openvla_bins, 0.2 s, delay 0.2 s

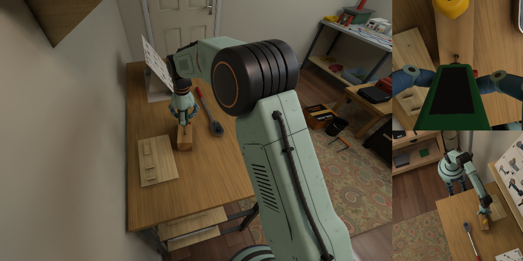R -52 -47 751, 0 66 75, 86 38 -34, 38, tips 0 -34 137, 22 15 132, -17 11 130. Base. Head -16 48. Camera 702, 0 -67 -74

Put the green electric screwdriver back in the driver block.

128 134 134 128 128 128 42 128 128 128 128 128 128 128 128 128 128 128 128 128 128
